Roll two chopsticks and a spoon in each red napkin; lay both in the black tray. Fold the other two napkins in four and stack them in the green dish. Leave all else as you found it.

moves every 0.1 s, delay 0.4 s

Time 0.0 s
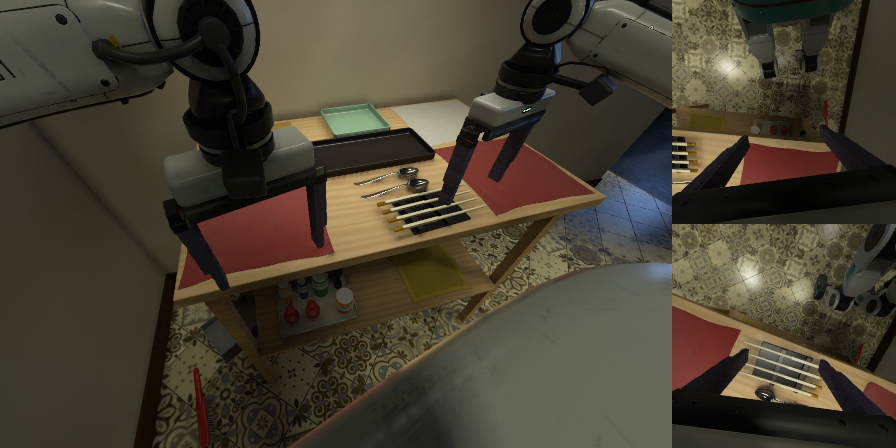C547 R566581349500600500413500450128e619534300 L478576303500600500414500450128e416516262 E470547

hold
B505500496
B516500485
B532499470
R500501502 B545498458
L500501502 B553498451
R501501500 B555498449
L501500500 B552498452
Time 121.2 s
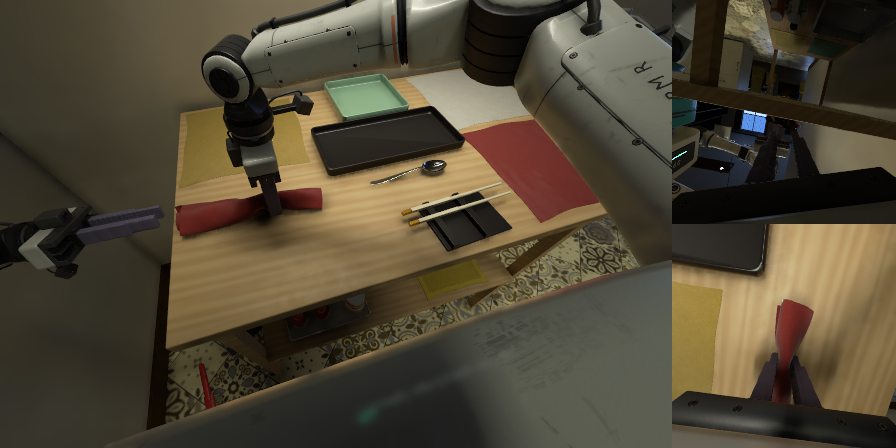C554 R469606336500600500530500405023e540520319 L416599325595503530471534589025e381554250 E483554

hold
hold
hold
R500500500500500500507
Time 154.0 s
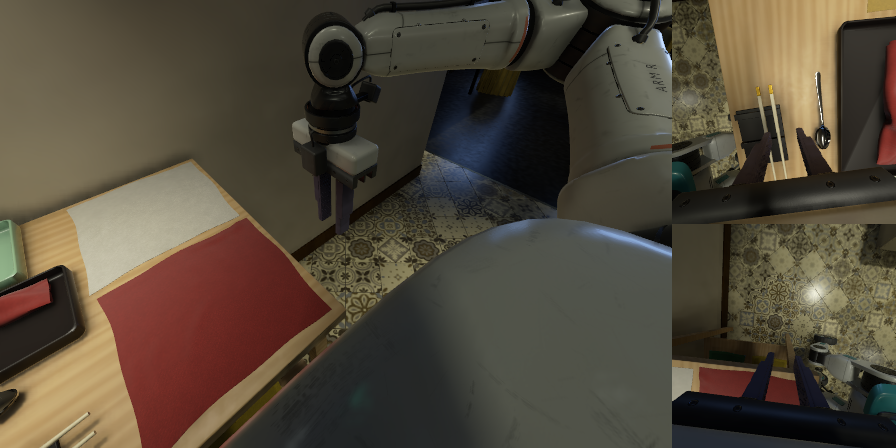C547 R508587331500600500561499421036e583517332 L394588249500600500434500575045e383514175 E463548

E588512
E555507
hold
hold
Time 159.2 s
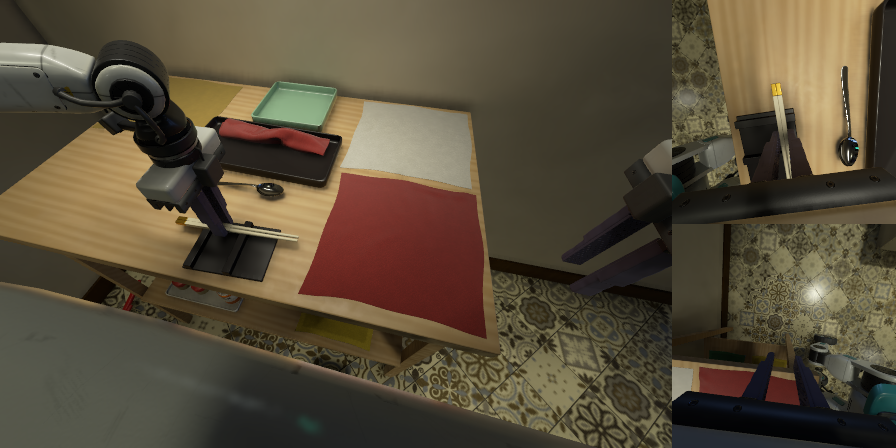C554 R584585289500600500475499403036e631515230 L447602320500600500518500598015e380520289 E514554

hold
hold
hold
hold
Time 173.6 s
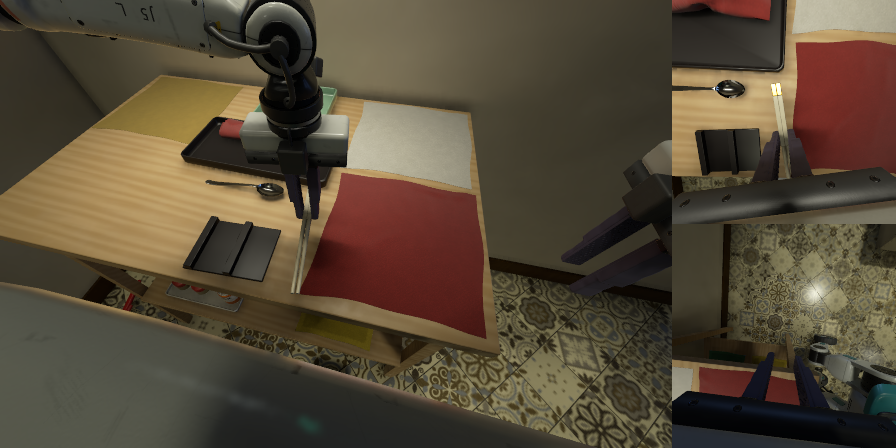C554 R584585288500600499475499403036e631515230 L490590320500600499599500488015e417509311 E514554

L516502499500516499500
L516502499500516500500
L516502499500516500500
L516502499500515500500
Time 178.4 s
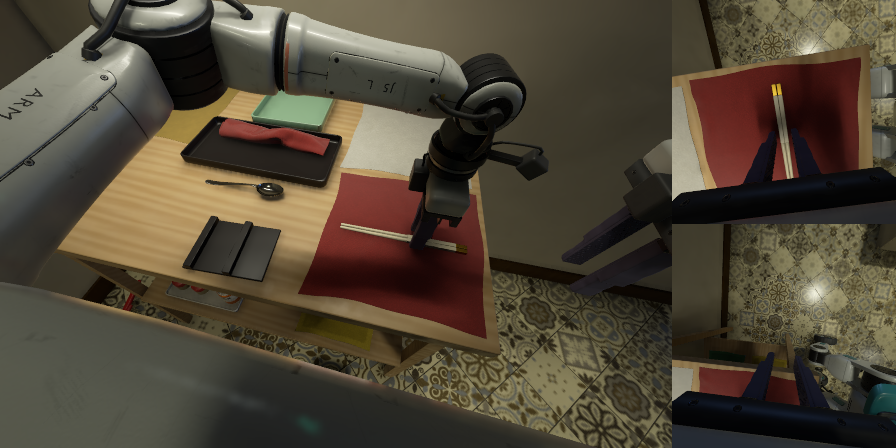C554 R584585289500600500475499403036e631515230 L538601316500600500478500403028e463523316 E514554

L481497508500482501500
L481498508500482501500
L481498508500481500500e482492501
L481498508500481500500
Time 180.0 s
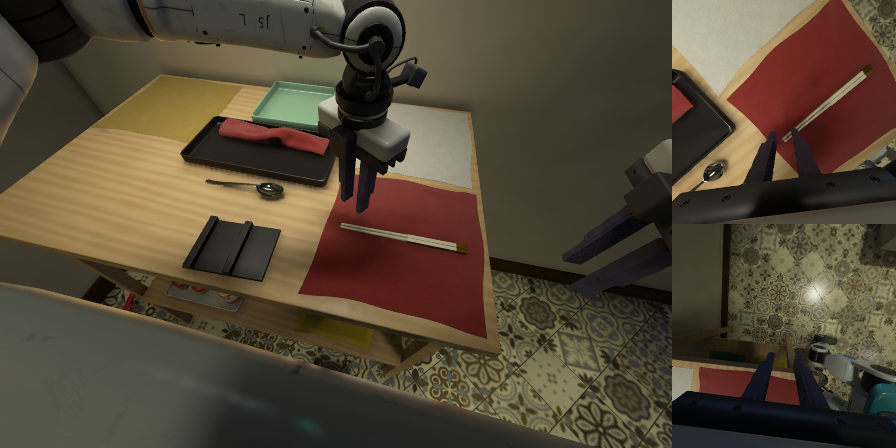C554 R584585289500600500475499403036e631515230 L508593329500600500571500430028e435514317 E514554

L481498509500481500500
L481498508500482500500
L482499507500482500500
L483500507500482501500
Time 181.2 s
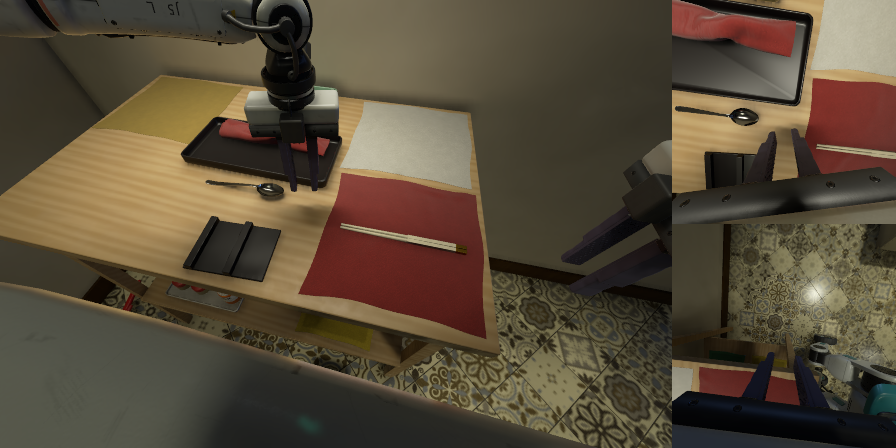C554 R584585288500600499475499403036e631515230 L483593339500600500599500511028e414513312 E514554

L484502506500482500500
L484502506500481500500
L484502505500482500500
L484502505500482501500
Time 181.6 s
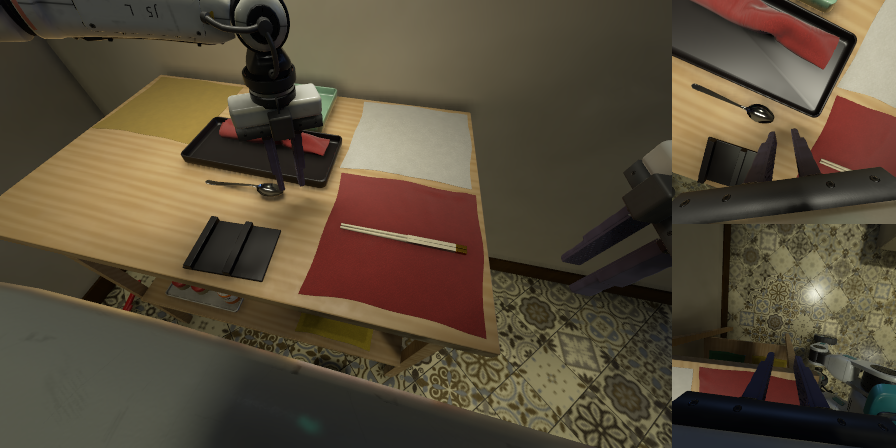C554 R584585288500600499475499403036e631515230 L477593341500600499594500534028e410514310 E514554

L484502505500482501500e492498495
L484502506500481500500e491498494
L485502506500481500500
L485502506500482500500
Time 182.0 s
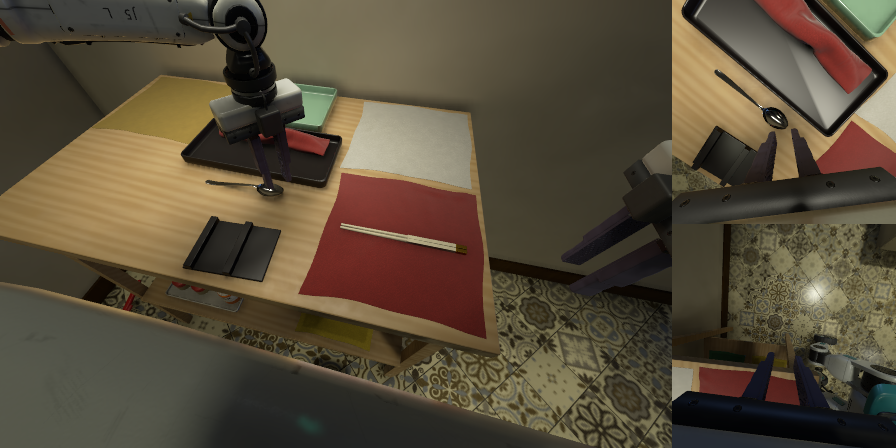C554 R584585289500600500475499403036e631515230 L469594344500600500579500561028e405514308 E514554

L484502506500482500500
L484502506500482500500
L484502506500482501500
L485502506500482501500
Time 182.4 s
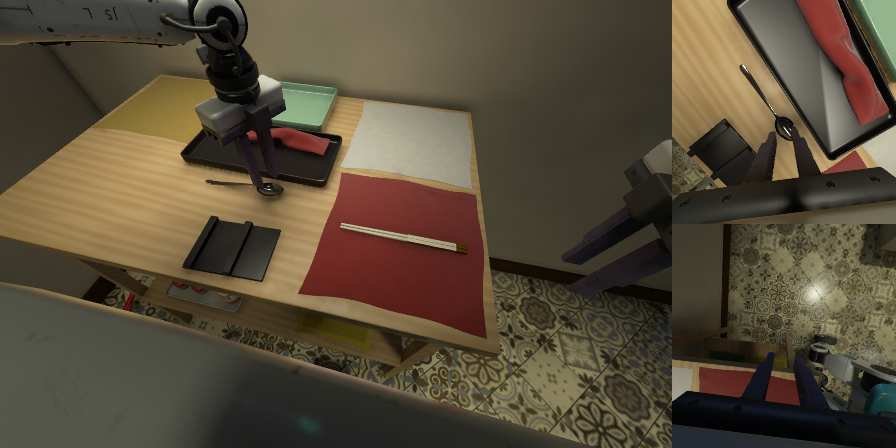C554 R584585289500600500475499403036e631515230 L463595346500600500559500581028e401514306 E514554

L486502505500484500500
L489502504500488500500
L493501502500492500500
L497500501
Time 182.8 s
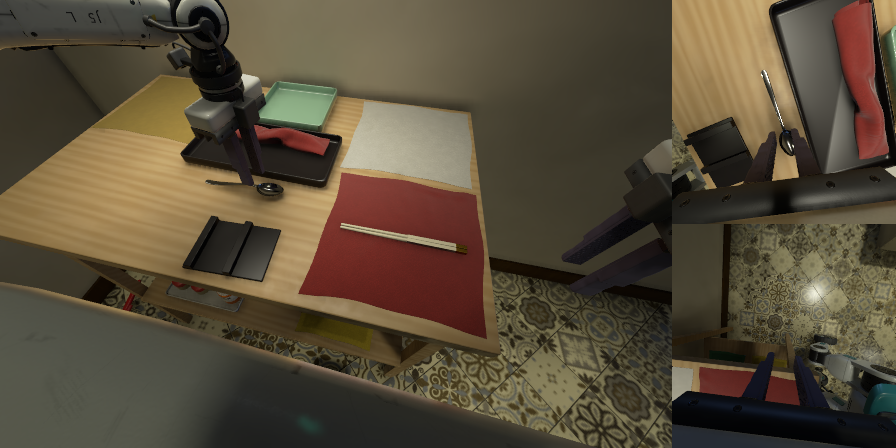C554 R584585289500600500475500403036e631515230 L457596349500600500537500593028e398515304 E514554

hold
hold
hold
L500502500
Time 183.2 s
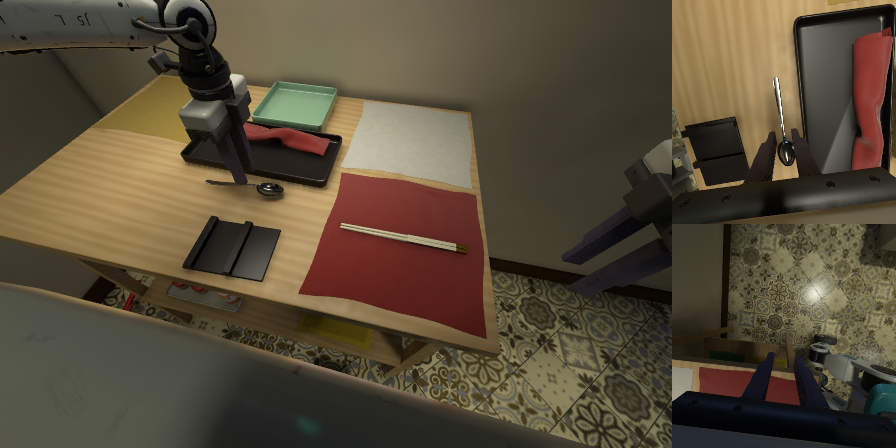C554 R584585289500600500475499403036e631515230 L452596350500600499522500598028e396516302 E514554

L499504500
L497507501
L496510501501500501500
L496511501
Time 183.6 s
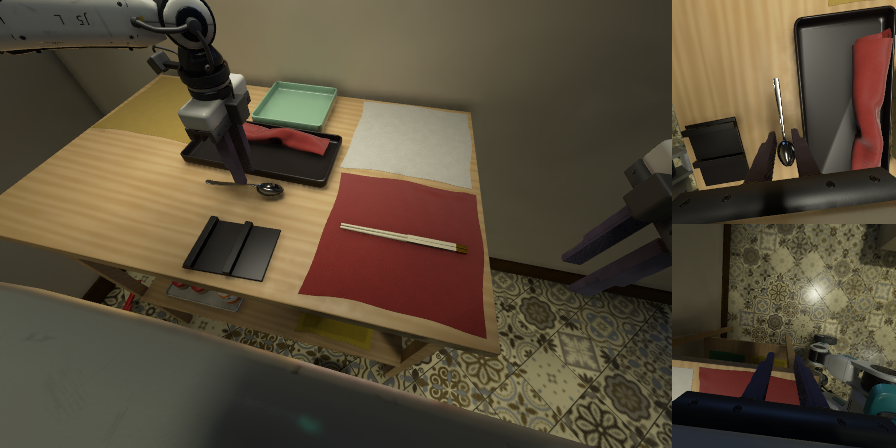C554 R584585289500600500475499403036e631515230 L452596350500600500522500598028e396516303 E514554

L497511501
L498511501
L500511501
L500509500e501501501
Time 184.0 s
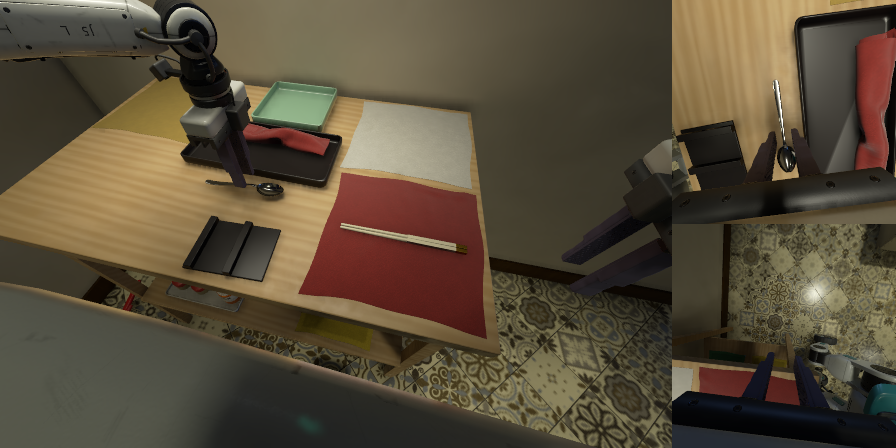C554 R584585289500600500475499403036e631515230 L451600350499600500522500598028e395517303 E514554

L500506500e501498500
hold
hold
hold
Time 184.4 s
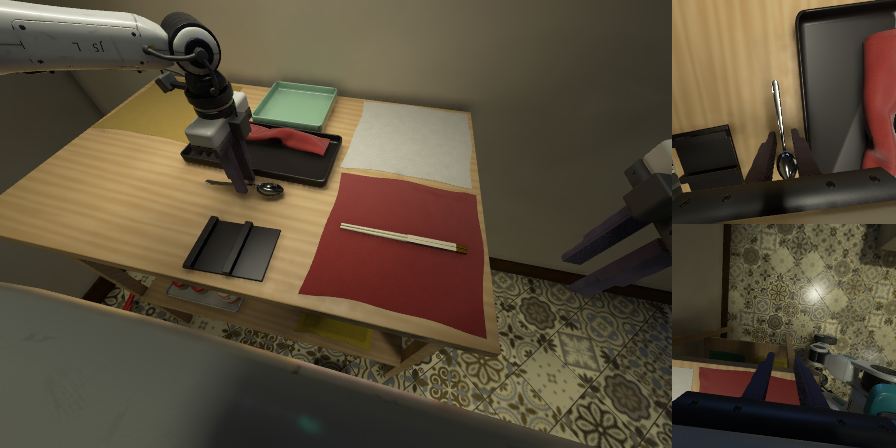C554 R584585289500600499475499403036e631515230 L450605351499600500522500598028e396519303 E514554

L500500500500500500472
hold
hold
hold
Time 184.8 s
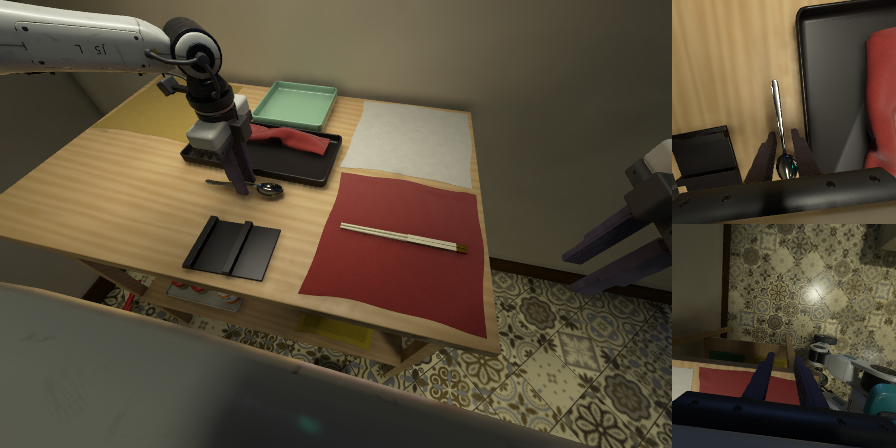C554 R584585289500600500475499403036e631515230 L451605351500600500522500598028e396518303 E514554

hold
hold
hold
hold
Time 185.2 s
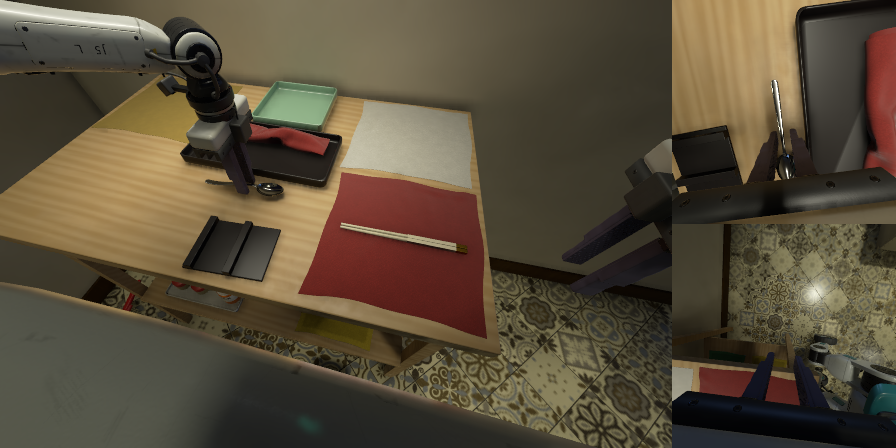C554 R584585289500600500475500403036e631515230 L451605351500600500522500598011e396518303 E514554

hold
hold
hold
hold
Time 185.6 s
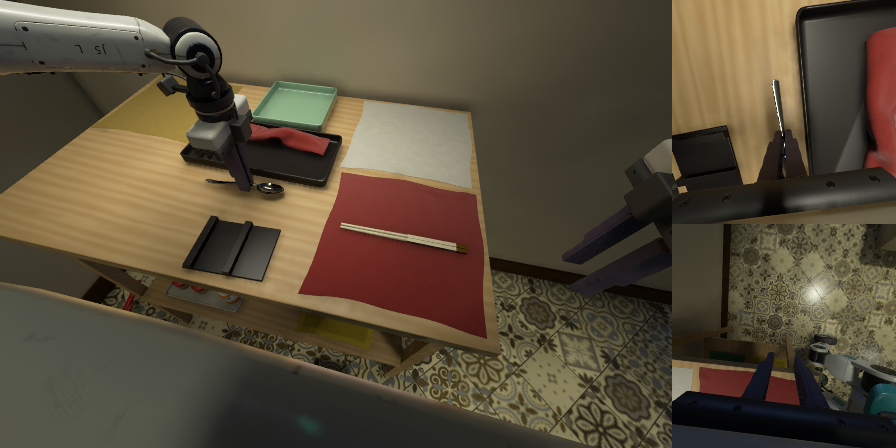C554 R584585289500600500475499403036e631515230 L451605351500600500522500598006e396518303 E514554

L500494500
L500488500
L501480499
L503477498499502499500
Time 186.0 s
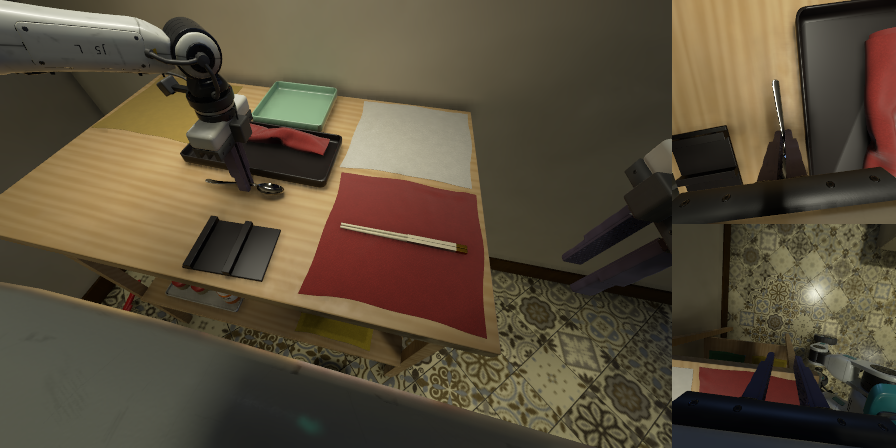C554 R584585289500600500475499403036e631515230 L451605351500600500522500598006e396518303 E514554

L506479497499506499500
L508484495500511500500
L512491493500515500500
L514496492500516500500
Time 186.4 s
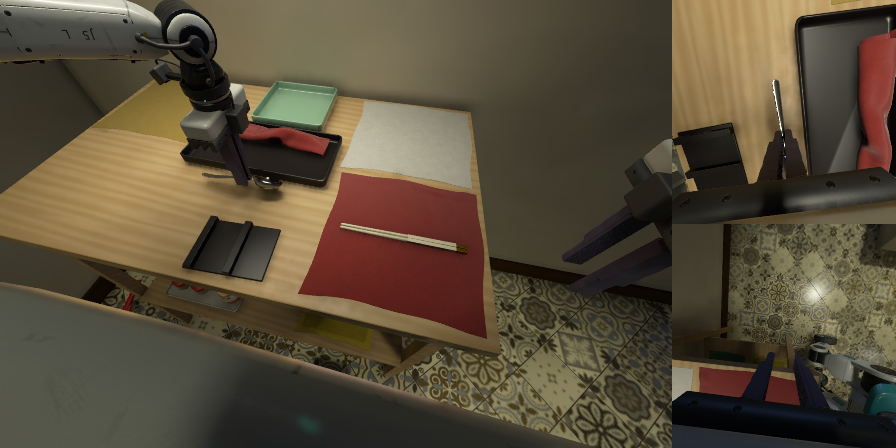C554 R584585289500600499475499403036e631515230 L451599350500600501522500597006e395516302 E514554

L514499492500516500500
L514499492500516500500
L515499492500516500500
L515499492500515500500
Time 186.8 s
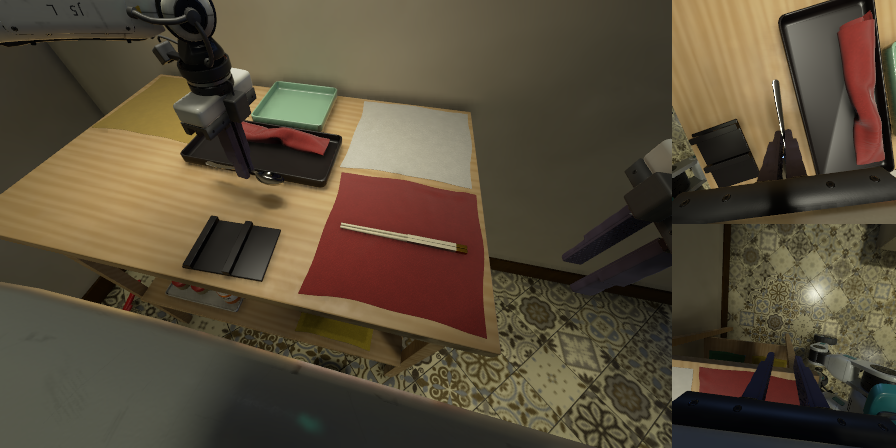C554 R584585289500600499475499403036e631515230 L456593348500600500542500591006e397514303 E514554

L515499492499515500500
L515499492499516499500
L514499492500516499500e507496503
L514499492500516500500
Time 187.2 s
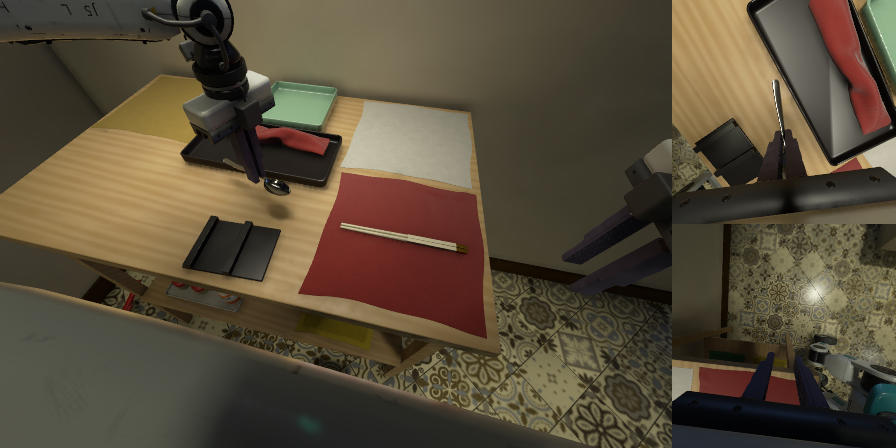C554 R584585289500600499475499403036e631515230 L462593344500600500562500578006e399514304 E514554

L515499492500516500500
L515499492500515500500
L514499492500515500500
L514499492500516500500
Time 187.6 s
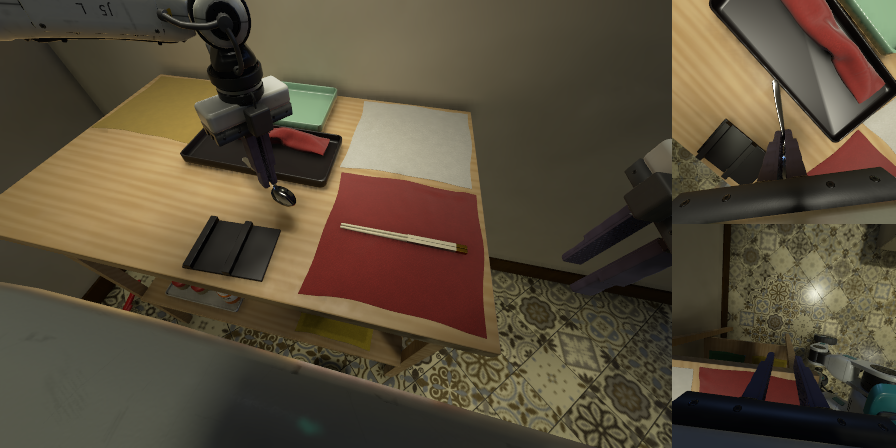C554 R584585289500600500475500403036e631515230 L468592341500600500579500561006e403512306 E514554

L514499492500516499500
L514499492500516499500
L515499492500516500500
L515499492500515500500
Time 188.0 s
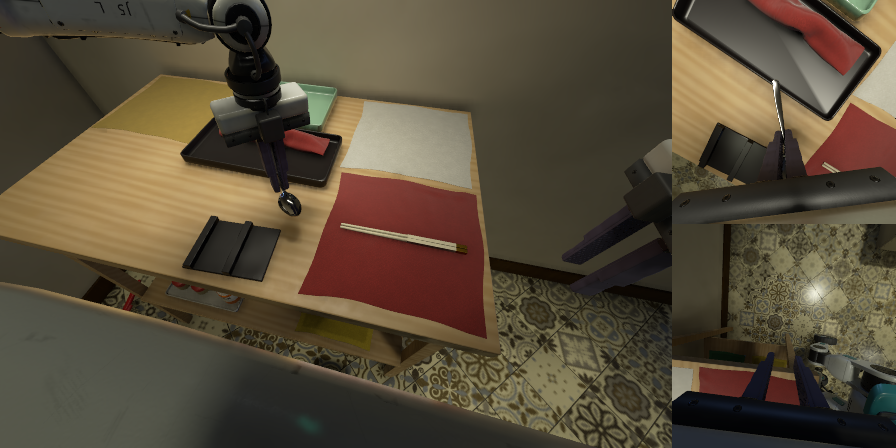C554 R584585289500600499475499403036e631515230 L474592338500600500590500543006e406512308 E514554

L514499492500515500500
L514499492500516500500
L515499492500516500500
L515499492500516500500
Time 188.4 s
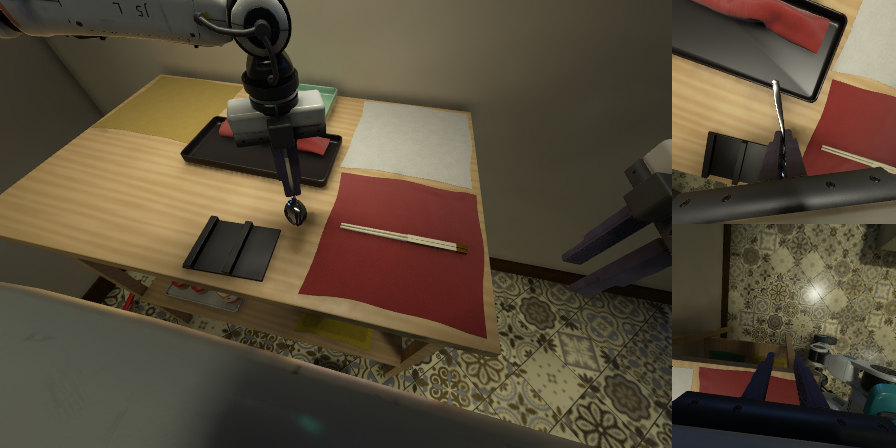C554 R584585289500600499475499403036e631515230 L480592334500600500598500520006e410512310 E514554

L514499492500515499500e511497503
L514499493500515499500
L514500493500516500500
L514501493499516500500
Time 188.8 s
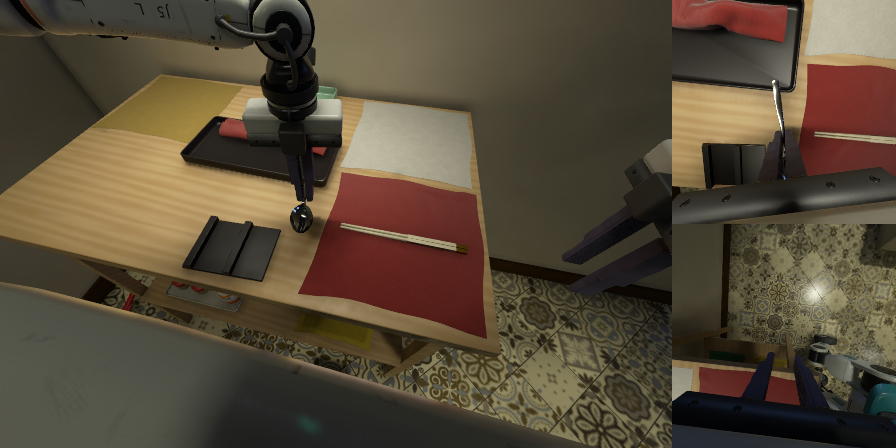C554 R584585289500600499475499403036e631515230 L487591330499600500600501493006e416512312 E514554

L514501494500516500500
L514502494500515500500
L514502494500515500500
L514502494500516499500
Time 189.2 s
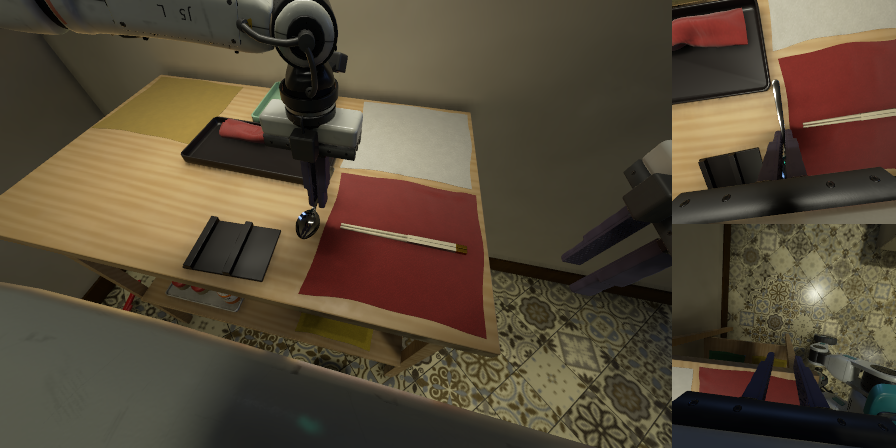C554 R584585288500600499475499403036e631515230 L494592327500600500595500470006e421512314 E514554

L514502494500516499500
L514502494500516500500
L514502493500516500500
L514502493500515500500
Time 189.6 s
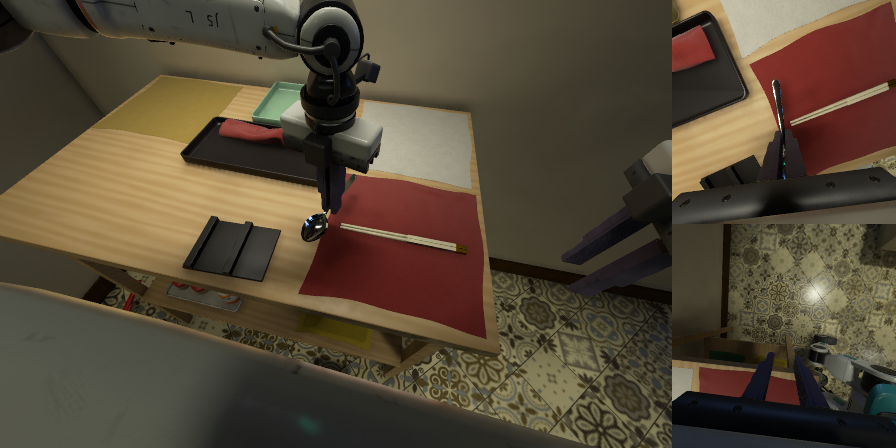C554 R584585288500600499475499403036e631515230 L499592325500600500587500451006e425512315 E514554

L514502494500515500500
L514502494500516500500
L514502494500516500500
L514502494500516500500
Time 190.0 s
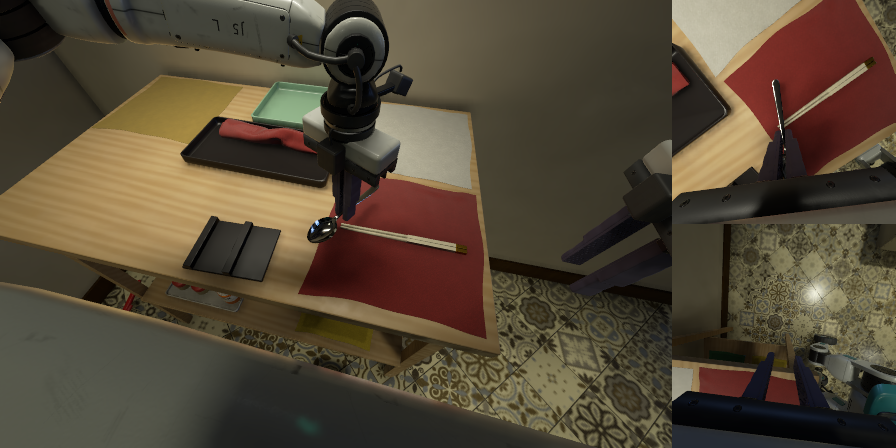C554 R584585289500600499475499403036e631515230 L506593322500600500571500429006e432514316 E514554

L513502494500515499500
L513502494500515499500
L514502494500516500500e515500500
L514502493500516500500e516498499
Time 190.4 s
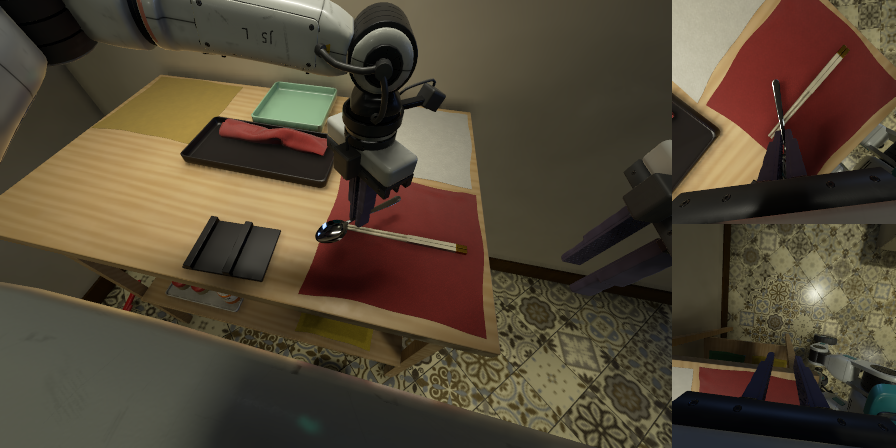C554 R584585289500600500475499403036e631515230 L512594319500600500552500414006e438515317 E514554

L514502494500516500500e514500499
L514502494500515500500e514504500
L514502494500515500500
L514502494500516500500
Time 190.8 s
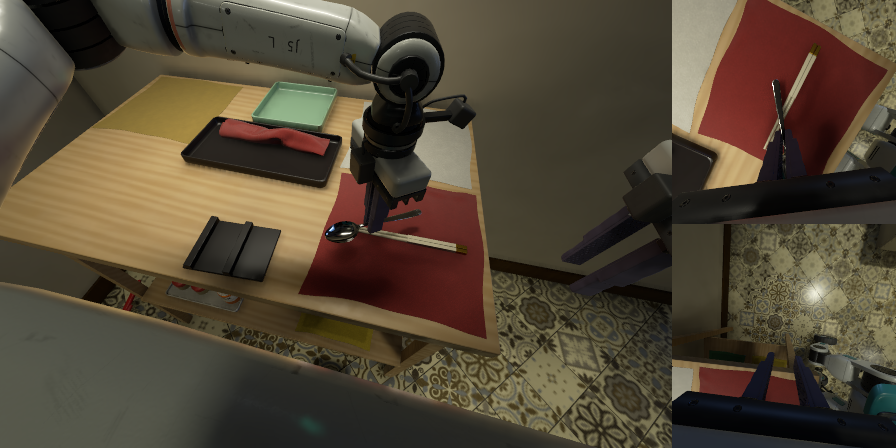C554 R584585289500600500475499403036e631515230 L518595316500600500530500405006e444516317 E514554

L514502494500516500500
L514502494500516500500
L512505494500516499500
L511508495500515499500
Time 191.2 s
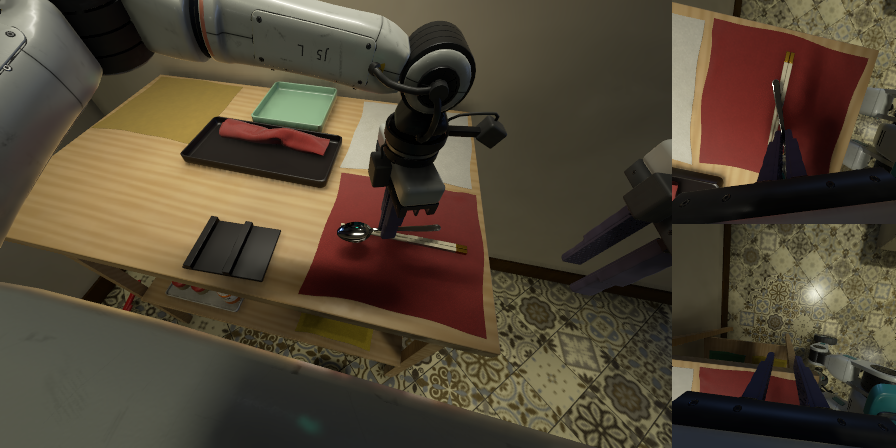C554 R584585289500600500475500403036e631515230 L524596314500600500506500400006e450517317 E514554

L510511496500511500500
L508514497500507500500
L504515498
L501512499
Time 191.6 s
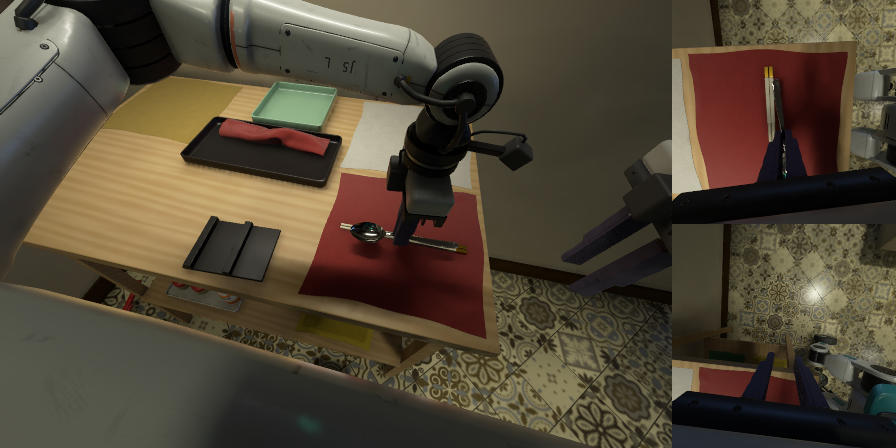C554 R584585289500600499475499403036e631515230 L529598311500600500485500401006e454519317 E514554

L500507500
hold
hold
hold
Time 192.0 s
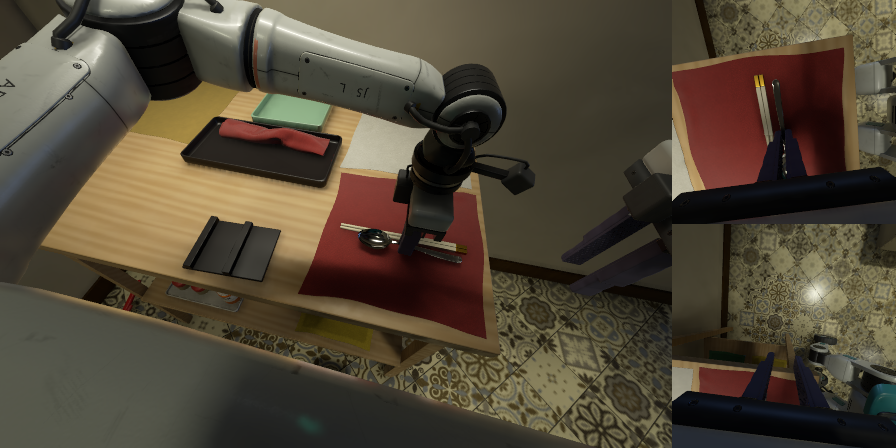C554 R584585289500600499475499403036e631515230 L532604310500600500476500403006e458523317 E514554

hold
L499500501500500501510
L499500501500500501509
hold
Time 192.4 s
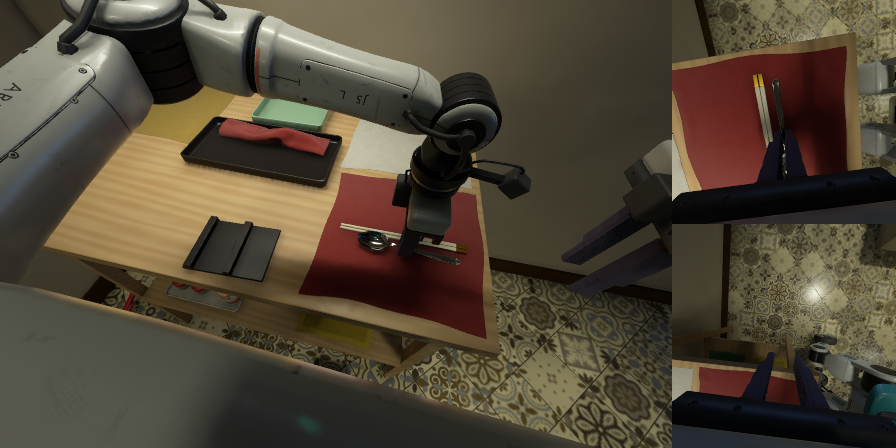C554 R584585289500600500475499403036e631515230 L532605310500600500477500403006e458523317 E514554

hold
hold
hold
hold
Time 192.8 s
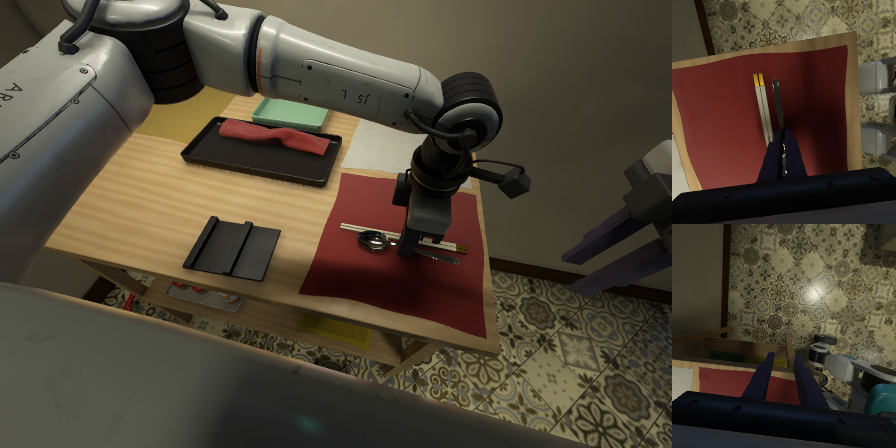C554 R584585289500600500475499403036e631515230 L532605311499600500477500403016e458523317 E514554

hold
L500498500
L500494500
L500488500
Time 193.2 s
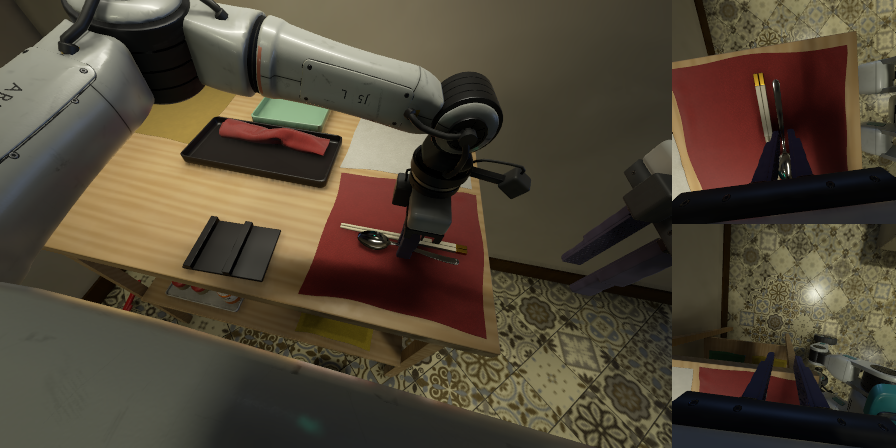C554 R584585289500600500475499403036e631515230 L532605311499600500477500403015e458523317 E514554

L500485499500500499500
L498485498
R499500500 L495487497
R496501500 L491491495
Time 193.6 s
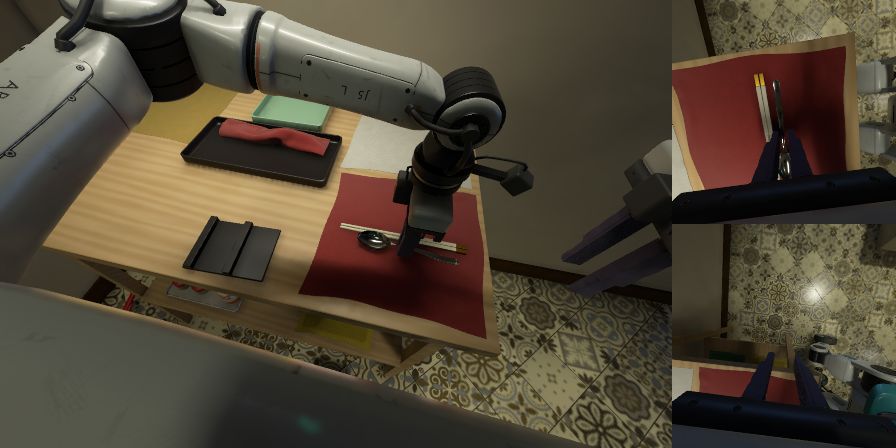C554 R584585289500600499475499403036e631515230 L532602310499600500477500403015e458522317 E514554

R493502499 L487496493500499500503
R488504498 L484499491
R483505496500500500497 L484500490500500500504
R479506496 L483500491
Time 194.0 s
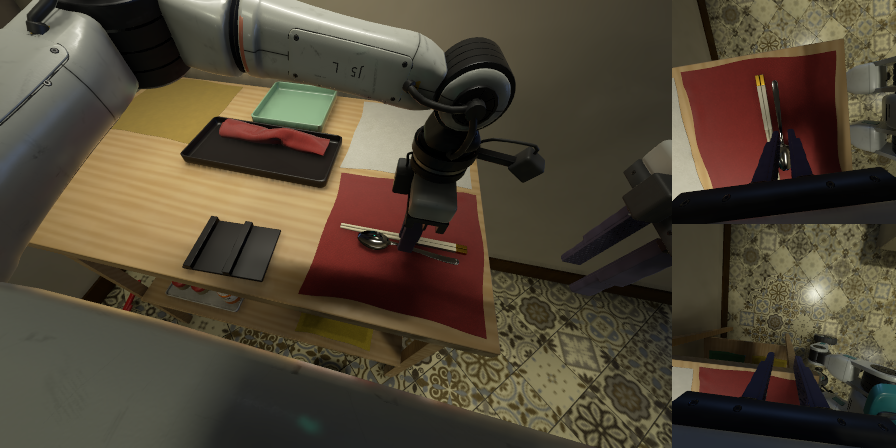C554 R584585289500600499475499403036e631515230 L529597309500600500476500403015e455519317 E514554

R478507496 L483500491500500501505
R478507496 L483500490
R479506495500499500497 L484500490
R479506495 L484500490
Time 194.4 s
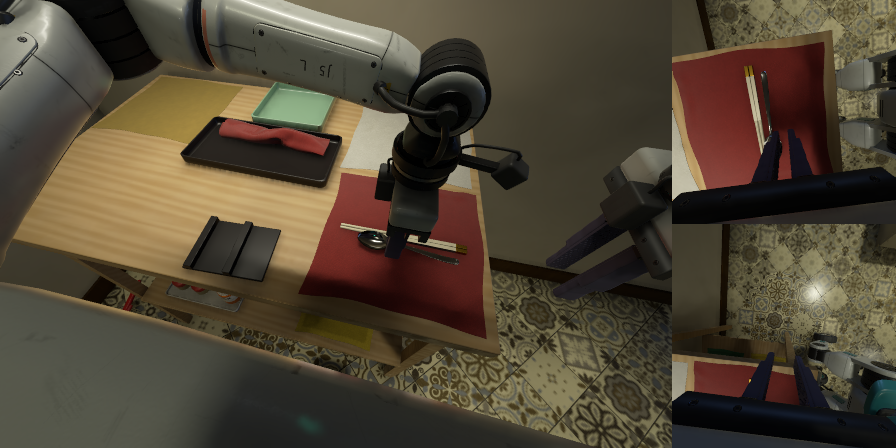C554 R577587287500600500475500403036e629514234 L522596305501600501477501403019e449518318 E514554

R478507496e492493515 L483500491499500500500
R478507496500500501500 L483500491499500500503e485495499
R479506496500500501497 L483500490
R479506495 L483500490
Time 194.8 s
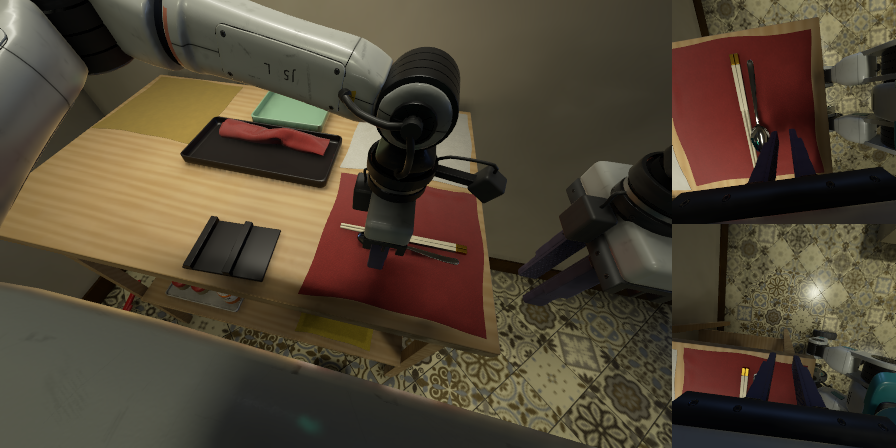C554 R569590285501600500476500403030e627513239 L516596301500600501477501403020e444517318 E514554

R479507496 L483500491
R479507496 L484501491
R480508496 L486502491
R482510496 L489506493
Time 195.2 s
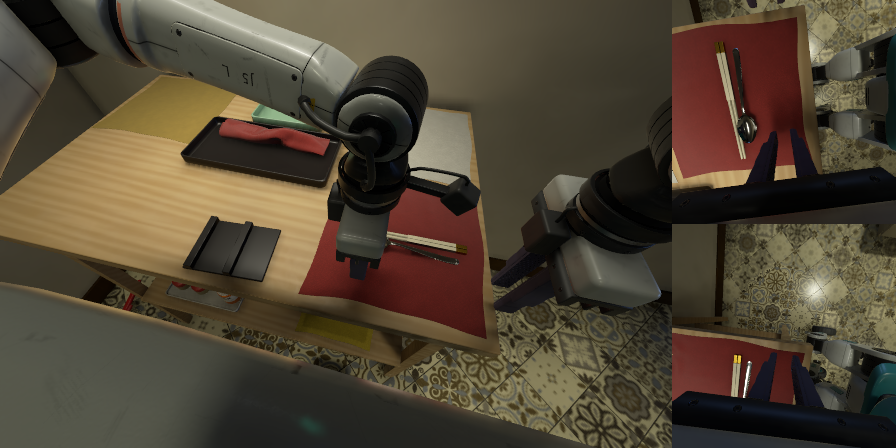C554 R559593284500600500476500403027e623510246 L509596297501600500477500403023e438516317 E514554

R484513497500499500497 L492510495
R488516498500499500497 L495514497
R492517499 L498515500
R495513499e495503507 L500512500
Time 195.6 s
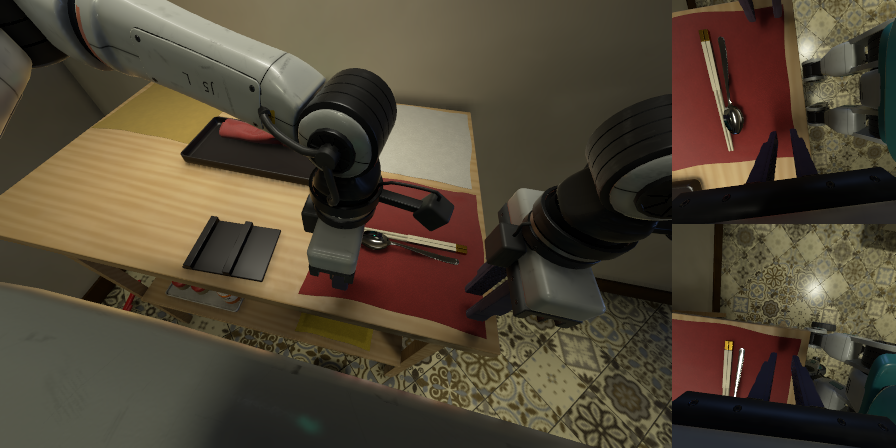C554 R550597282500600500476500403027e617510255 L502598293501600500477500403023e432516317 E514554

R497508500 L501508500
R498504500
L500501500
R500500500
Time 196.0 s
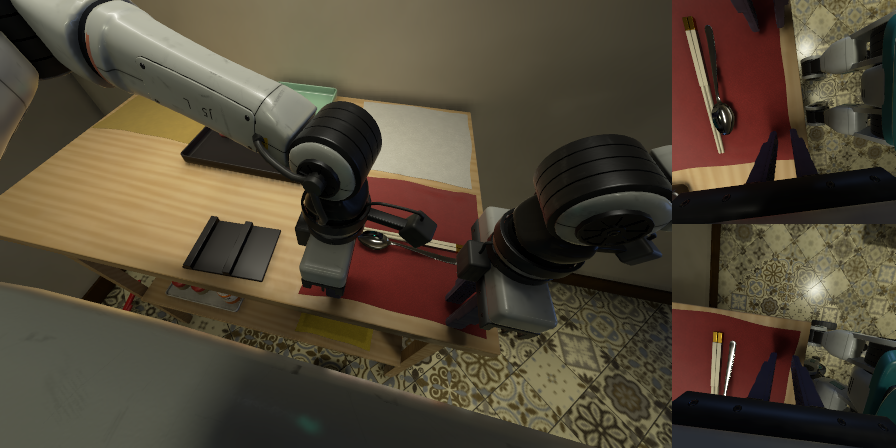C554 R545603281500600500477500403024e614512261 L500603292500600500477500403023e432519318 E514554

hold
hold
hold
R501502500501501500500 L500502502
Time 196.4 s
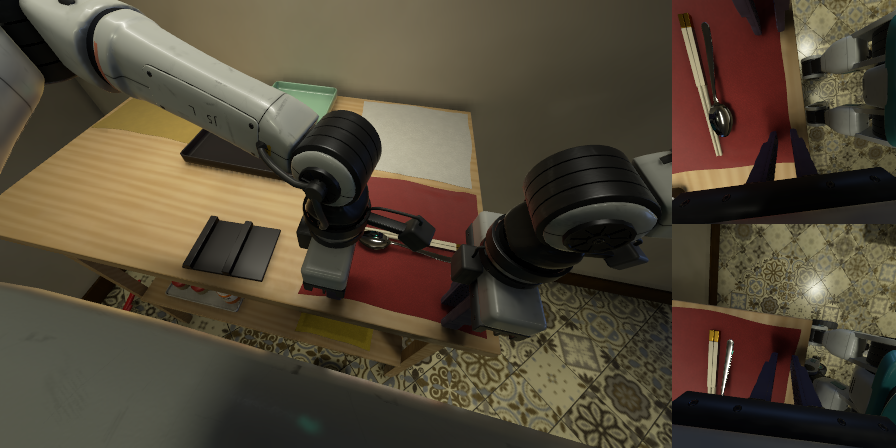C554 R545604281500600500477500403024e613512262 L501604292500600500477500403023e432519318 E514554

R501504500 L500503503
L500503502
R500502500 L500503501
hold
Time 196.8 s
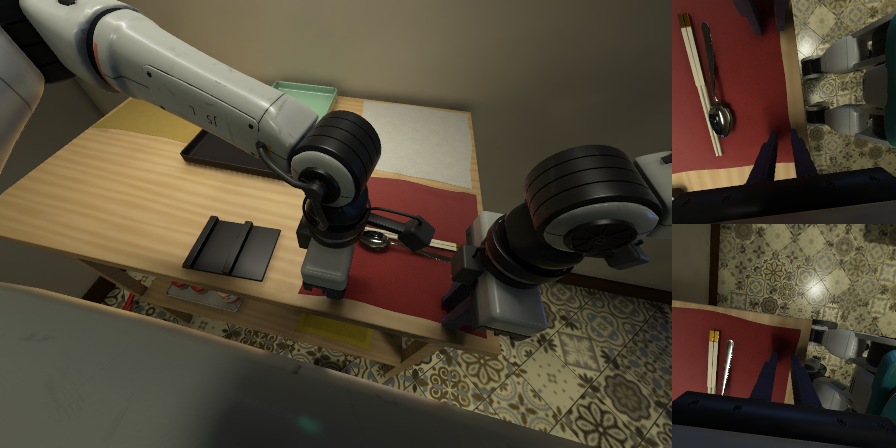C554 R545604281500600500477500403024e613512261 L501604293500600500477500403023e432519318 E514554

R500501500
hold
hold
hold
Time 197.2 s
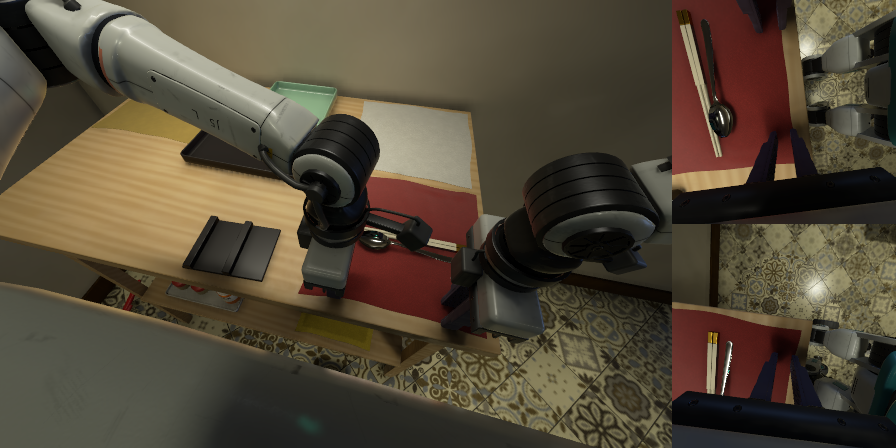C554 R545605281500600501476501403024e614512261 L501606293500600500477500403023e432520318 E514554

R500501500 L500501500
L500502500
R500501500 L500503500
R500502500 L500503500
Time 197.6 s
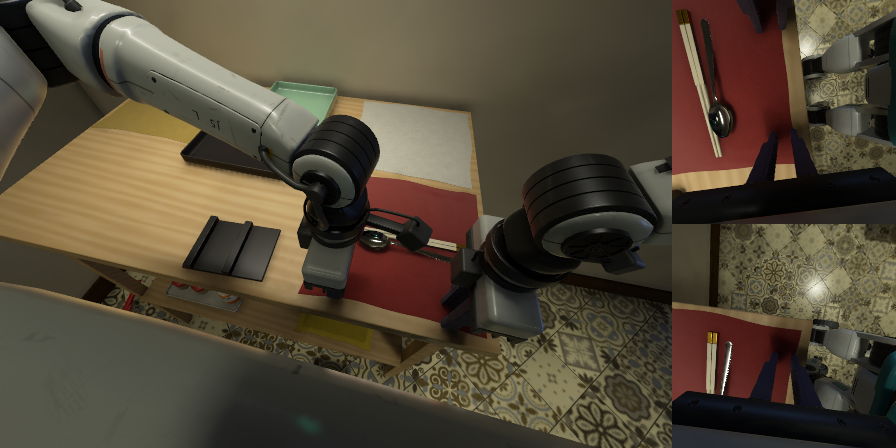C554 R545605281500600501476501403024e613513262 L501606293500600500477500403023e432520318 E514554

hold
hold
hold
hold
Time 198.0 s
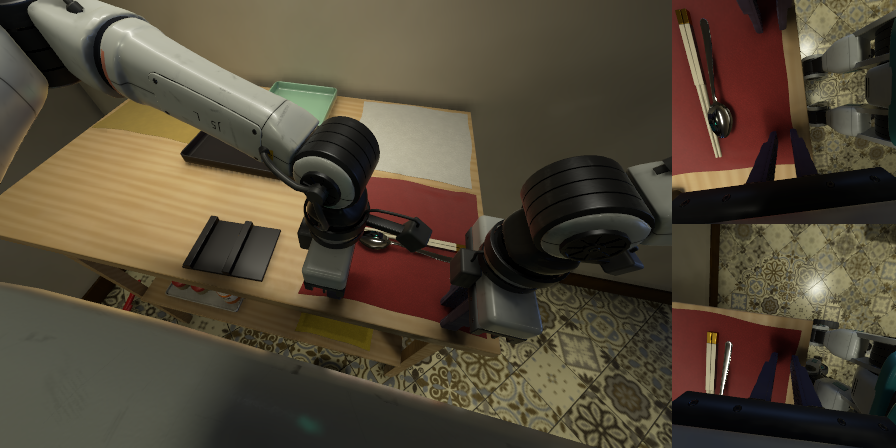C554 R545606281500600501476501403024e613513262 L501606293500600500477500403023e432520318 E514554

hold
R500502500500500500495 L500503500500500500496
R501502501 L500503501
R501502502500500500490 L501503502500500500490
